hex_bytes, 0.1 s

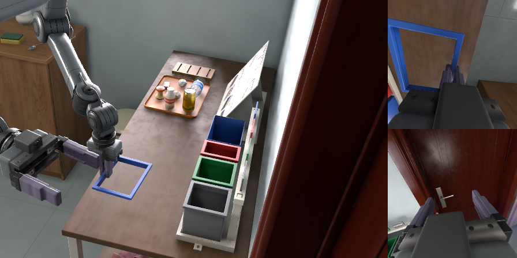R -162 511 529, 90 4 -43, -43 0 -90, 94. L -197 908 973, 1 100 0, -96 1 30, 10. Base. Camera 1797, 5 59 80, 100 -9 0

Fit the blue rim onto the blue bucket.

8008008008008008000006EA72C78080C8077EAFFF800800800
